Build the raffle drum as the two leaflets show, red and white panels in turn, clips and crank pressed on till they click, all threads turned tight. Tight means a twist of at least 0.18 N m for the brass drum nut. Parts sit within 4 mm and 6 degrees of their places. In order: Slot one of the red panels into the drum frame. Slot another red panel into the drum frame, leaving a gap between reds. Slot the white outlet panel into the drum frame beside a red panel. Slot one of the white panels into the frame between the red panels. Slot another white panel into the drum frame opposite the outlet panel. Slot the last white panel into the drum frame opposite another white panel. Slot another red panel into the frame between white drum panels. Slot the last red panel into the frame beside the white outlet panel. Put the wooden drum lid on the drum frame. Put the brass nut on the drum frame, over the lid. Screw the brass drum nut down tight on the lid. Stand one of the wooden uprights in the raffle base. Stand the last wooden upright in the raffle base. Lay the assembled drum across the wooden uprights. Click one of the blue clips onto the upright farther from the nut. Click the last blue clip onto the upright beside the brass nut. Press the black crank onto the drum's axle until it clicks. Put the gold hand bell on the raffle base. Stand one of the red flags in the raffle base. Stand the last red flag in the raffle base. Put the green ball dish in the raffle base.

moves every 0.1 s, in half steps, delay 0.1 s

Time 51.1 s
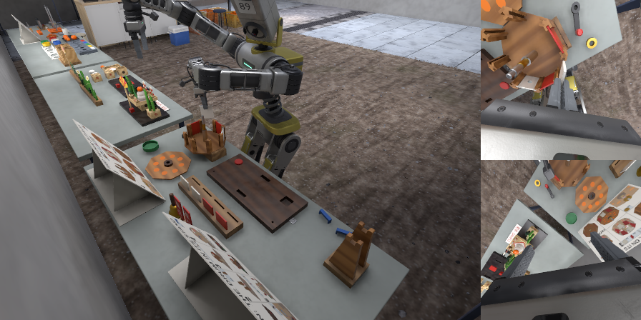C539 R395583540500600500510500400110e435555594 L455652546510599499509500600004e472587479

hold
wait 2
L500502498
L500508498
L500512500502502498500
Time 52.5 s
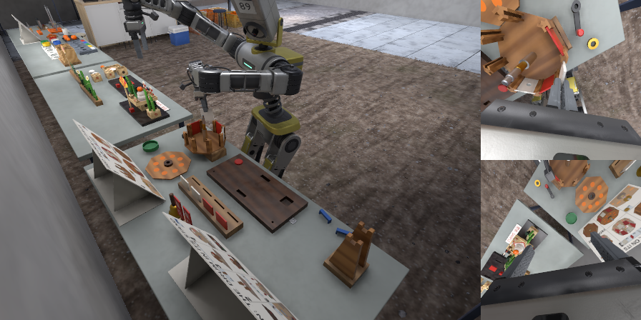C539 R395583540500600500510500400110e435555594 L455656545509600499509500600004e472589478

L500500500500500498500
hold
hold
hold
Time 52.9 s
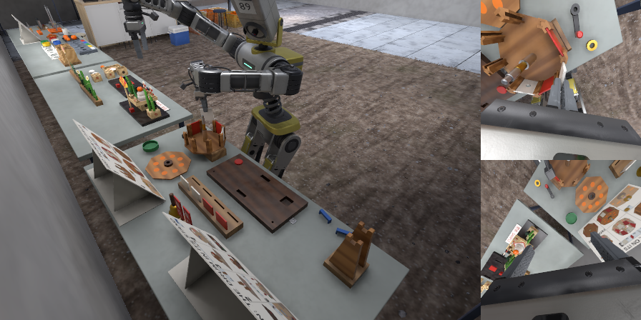C539 R395583540500600500510500400110e435555594 L455656545508600500509499600004e472589478

hold
hold
L500488500500500498500
L500478498499500494500
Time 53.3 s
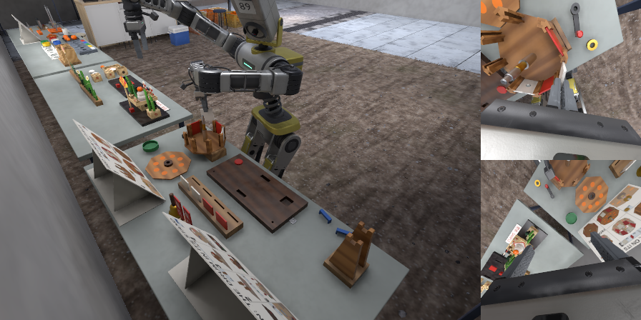C539 R395583540500600500510500400110e435555594 L455656545508600500509500600004e472589478

L500482498
hold
hold
hold
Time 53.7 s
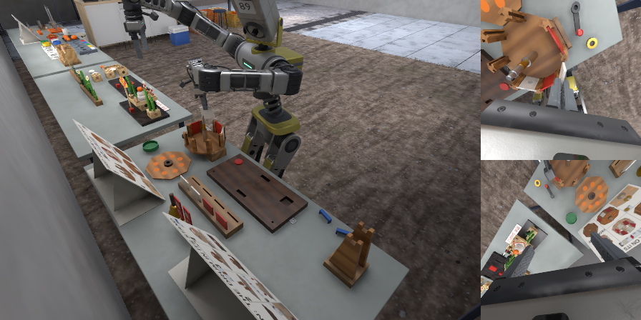C539 R395583540500600500510500400110e435555594 L455653545511599499509500600004e472588478

hold
hold
hold
L498502500
L496504503501500504500
